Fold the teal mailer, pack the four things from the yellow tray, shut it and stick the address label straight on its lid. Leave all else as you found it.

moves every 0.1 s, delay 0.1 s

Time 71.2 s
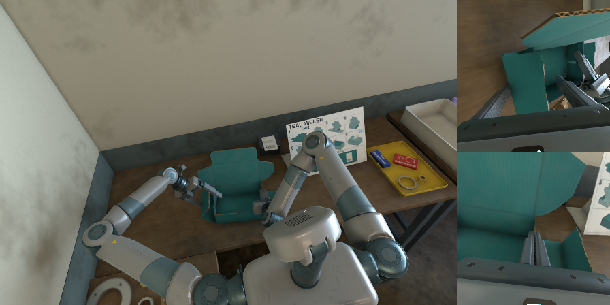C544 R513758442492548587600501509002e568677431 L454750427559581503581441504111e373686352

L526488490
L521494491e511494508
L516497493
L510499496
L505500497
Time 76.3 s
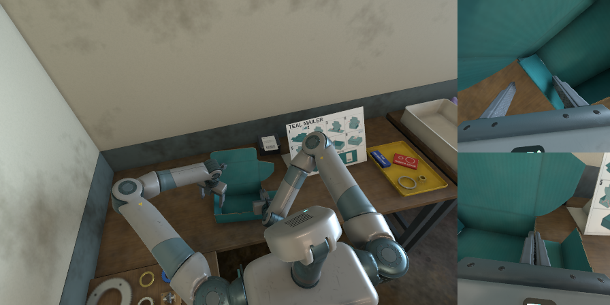C544 R513758442491548587600501510002e568677431 L450758432483598510585519452091e395666379

L506492504510522506500
L507491502512521506500
L507491500513520506500
L506491499515519505500
L506492498515518505500
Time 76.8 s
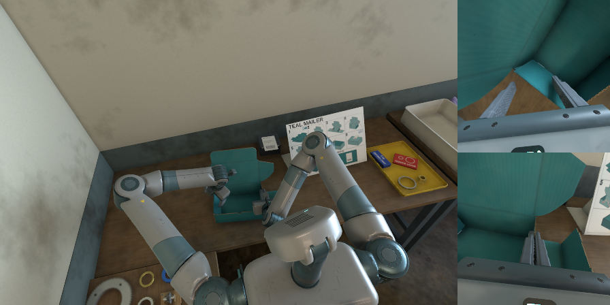C544 R513758442491548587599501510002e568677431 L453755434475592530561539431091e398662380

L505493497515517504500e505494500
L506494496514517503500
L506495495512518502500
L506498494509518501497
L503502493506513501500
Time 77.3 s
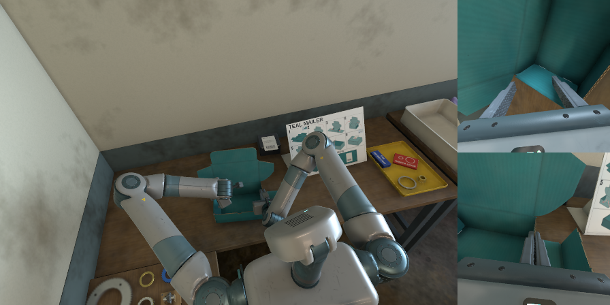C544 R513758442491548587599501510002e568677431 L455752434475583549539555426090e399661380

L500507491504507500490
L498509494502505500500
L496510497501505500500
L494507501500510501500
L492505502500514501500
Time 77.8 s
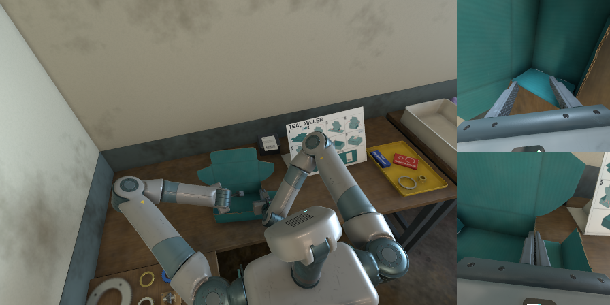C544 R513758442491548587599501510002e568677431 L457755432480581556529559425078e396664379

L492504502500513501500
L493504501500508501497
L495506501
L497509501500499502500e506502503
L498513501
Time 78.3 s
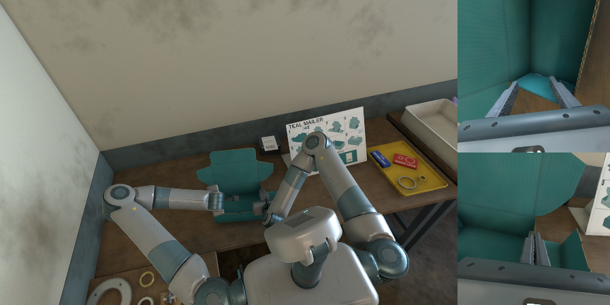C544 R512758442490548587599501511002e568677431 L456755432489580558519559422077e390665373

L498516501
L497517501
hold
hold
hold
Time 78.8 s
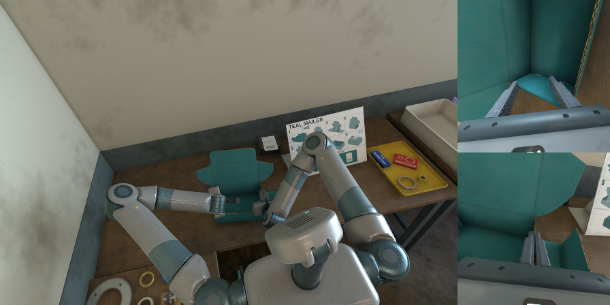C544 R512758442489548587599501511002e568677431 L456756432486578561518563424077e391666374

hold
L496508501494496502500
L496503502494493502500
L496500501494492501500
L496497500495494501503
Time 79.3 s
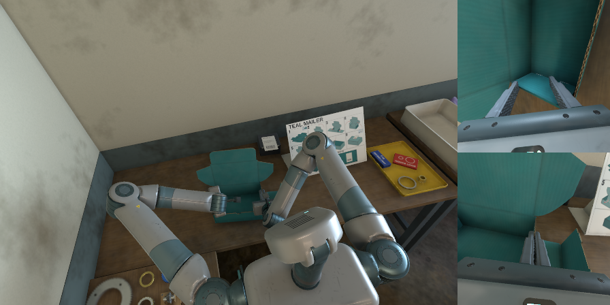C544 R512758442489548587599501511002e568677431 L456756433484579560520562424076e392666375

L495498500497500500500
L495499500498506500500
L496500500499509500500
L495501500499507501496
L495504501
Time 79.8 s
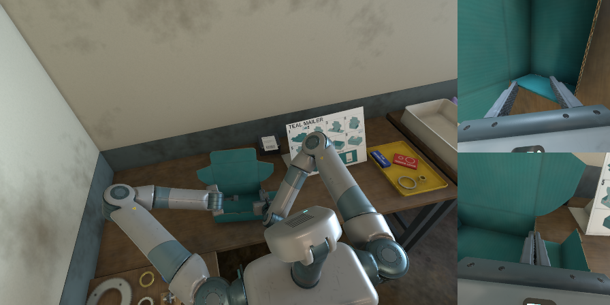C544 R512758442489548587599501511002e568677431 L455755433490581558518559421079e389665371

L496508501500500502500
L497512500500498503500
L497516500
L497517500499498503500
hold
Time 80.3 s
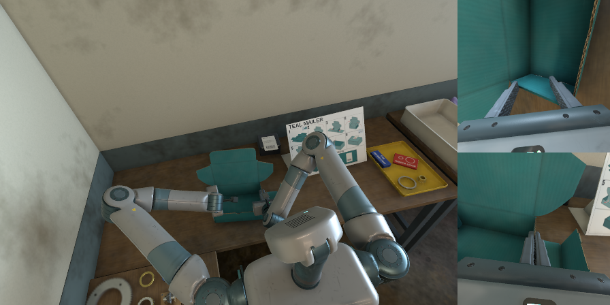C544 R512758441489548587599501512002e568677431 L455756433488579560517561423077e389667372

hold
hold
R504503500500502499522 L500510499495495502500
R504499500500502499524 L503506498495492502500e519495508
R504494500 Le518494507
